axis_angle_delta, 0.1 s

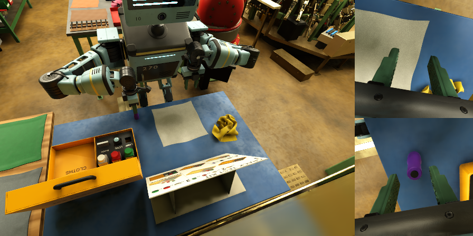R 356 -196 91, 1 1 -100, 100 1 1, 46. L 345 124 163, 0 1 -100, 1 100 1, 45. Base. Camera 991 -206 812, -56 23 -80, 31 95 6

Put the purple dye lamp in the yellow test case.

right position: 0.0 0.0 -1.8; gripper: 4.0
left position: 0.0 0.0 0.0
